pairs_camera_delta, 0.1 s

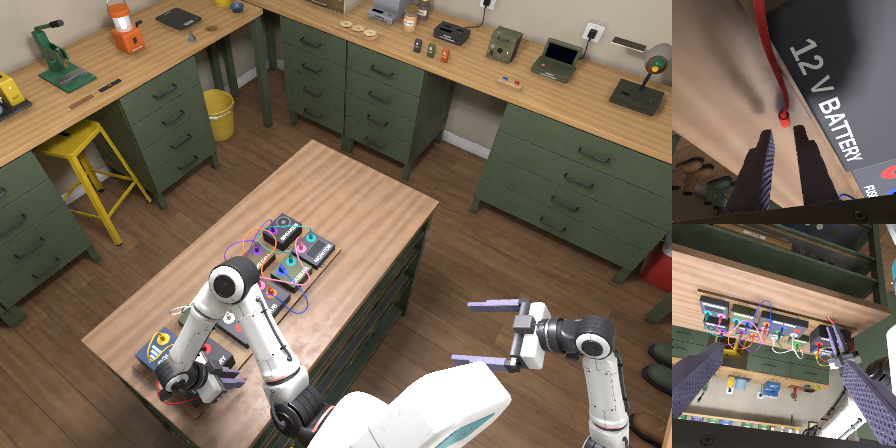R 290 241 1029, -73 13 68, -41 70 -58, 128. L -277 432 1294, 40 33 86, -59 -63 51, 22. Base. Camera 1325, 1 -63 -77

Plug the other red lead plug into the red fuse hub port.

R: position x=+0 y=+0 z=+0 | L: position x=+0 y=+12 z=+15 rotation rx=+0.0 ry=-0.2 rz=+0.0
